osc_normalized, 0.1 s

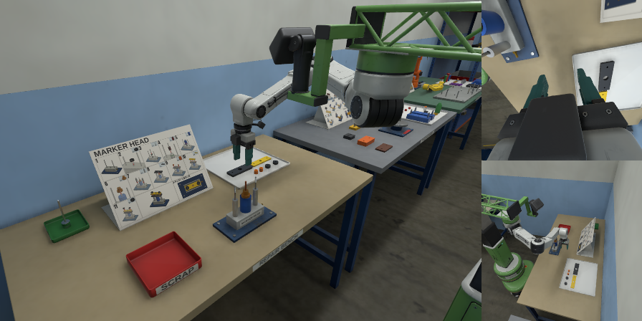R 749 157 972, 1 0 -100, 99 12 1, 58. Base. Camera -75 765 1484, 72 -52 -45, -59 -81 0

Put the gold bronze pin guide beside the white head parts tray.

[-0.124, 0.079, 0.040, 0.000, 0.000, 0.000, -0.23, 0.000, 0.000, 0.000]
